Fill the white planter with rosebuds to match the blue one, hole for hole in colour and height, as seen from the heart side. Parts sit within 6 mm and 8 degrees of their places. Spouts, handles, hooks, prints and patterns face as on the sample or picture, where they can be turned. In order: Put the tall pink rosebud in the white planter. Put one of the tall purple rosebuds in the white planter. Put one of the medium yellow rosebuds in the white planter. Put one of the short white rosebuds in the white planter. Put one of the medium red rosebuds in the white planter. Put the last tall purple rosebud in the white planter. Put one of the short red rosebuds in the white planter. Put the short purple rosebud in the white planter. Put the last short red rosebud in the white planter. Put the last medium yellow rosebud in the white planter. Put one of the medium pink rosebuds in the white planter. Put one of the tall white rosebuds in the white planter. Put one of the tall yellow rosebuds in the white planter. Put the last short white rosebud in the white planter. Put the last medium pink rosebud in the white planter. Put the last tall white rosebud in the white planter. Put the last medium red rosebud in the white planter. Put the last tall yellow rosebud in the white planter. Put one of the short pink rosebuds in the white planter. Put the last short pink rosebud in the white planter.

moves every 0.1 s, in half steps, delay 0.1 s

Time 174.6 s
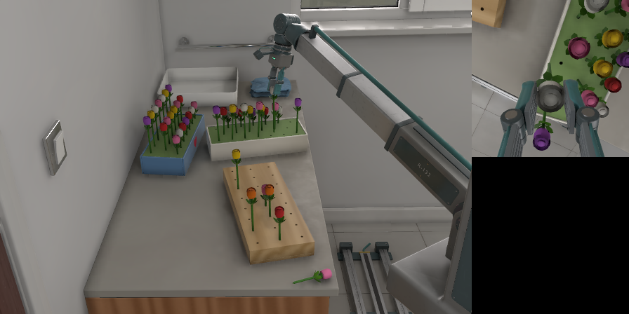C530 R527682685481598490450499587025e551634669

R498516520
R499508506
hold
hold
R497504498
R492506498
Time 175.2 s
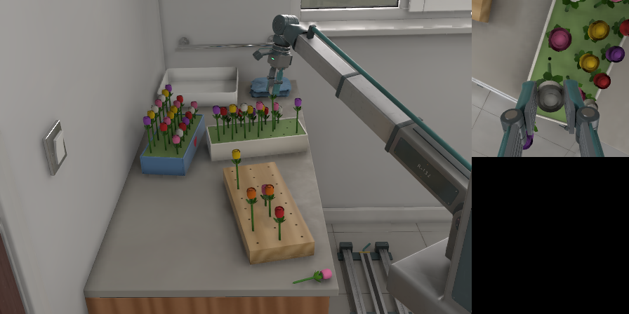C530 R527684690481598490450499587025e550636675

R490510497501500503500
R492512498
R495518497
R498524499
R498532499
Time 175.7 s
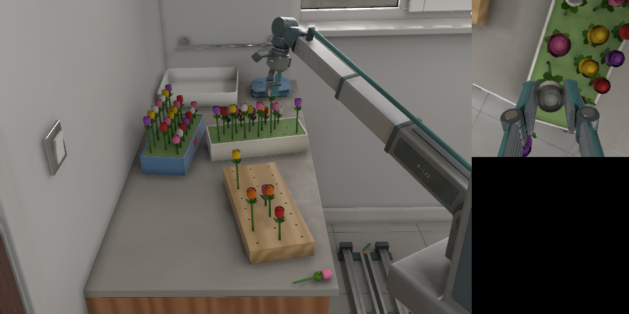C530 R526686689479597491450498587025e550638674

R500536500
R500540500
R500540500
R500536500
R500528500
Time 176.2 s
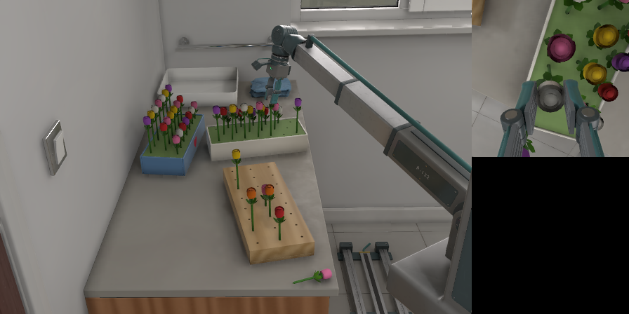C530 R526694689479597491450498587025e550645674

R500516500
R500508500
hold
hold
R500502500500502500509
hold
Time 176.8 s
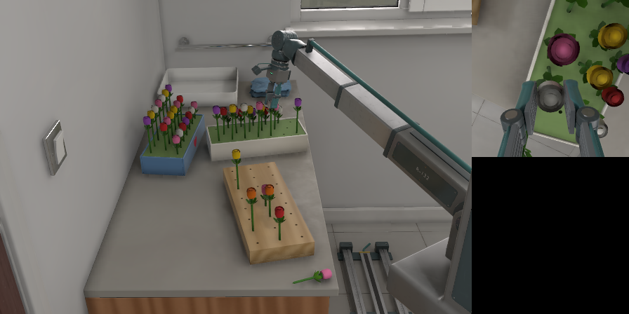C530 R526697689479597491450498587025e550648674

hold
hold
R500494500
R502480501
R503462495
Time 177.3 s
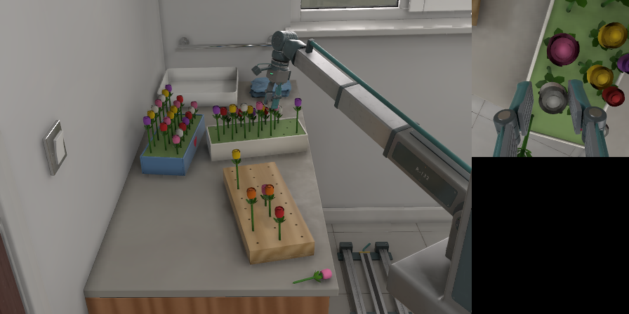C530 R526697689479597491451498587034e550648674

R503440486
R500438461
R493448427
R490472397499498497500
R487490377
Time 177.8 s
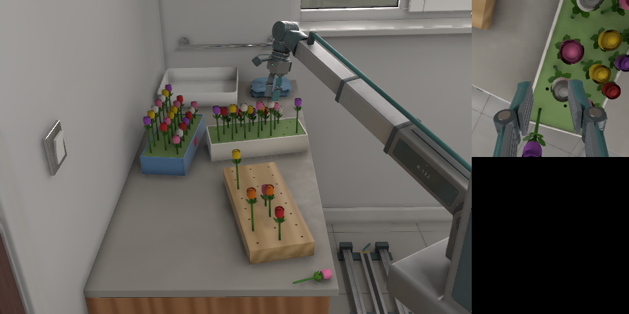C530 R526687684479597491451498587034e550639669

R489506370500500496500
R489512367500500496500
R491516366
R496516366499500495500
R499516366
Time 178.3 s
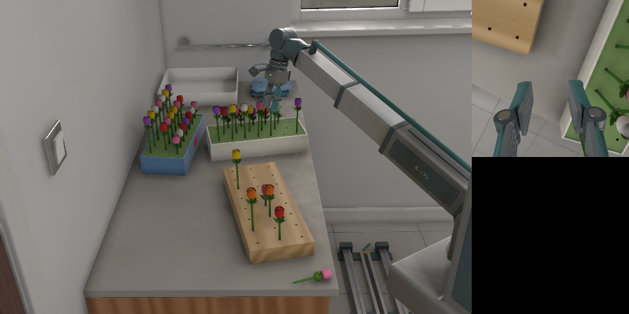C530 R523687657482598491450499587034e548640643

R499514366499500495500
R500512367499500495500
R500512367500498496500
R500512367500500496500
R503512366500500496500
